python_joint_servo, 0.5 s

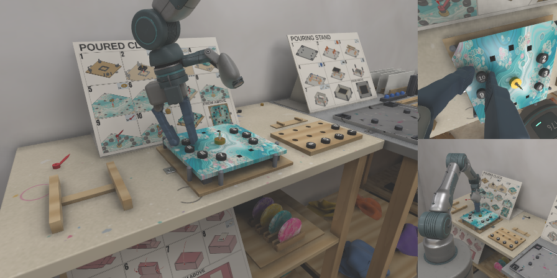R joints -10 56 76 -7 60 -114, 643 79 40, -18 -14 -97, -77 -60 23, 27. Torso joints 212. Base. Camera 253 497 280, 57 -72 -39, -79 -62 -2
arm.servo_j([-0.172, 0.971, 1.326, -0.126, 1.048, -1.990])
arm.gripper.move(0.027)
torso.move(0.212)
base.move(0.000, 0.000, 0.000)

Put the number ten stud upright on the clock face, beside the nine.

arm.servo_j([-0.151, 0.929, 1.359, -0.124, 1.062, -1.987])
arm.gripper.move(0.031)
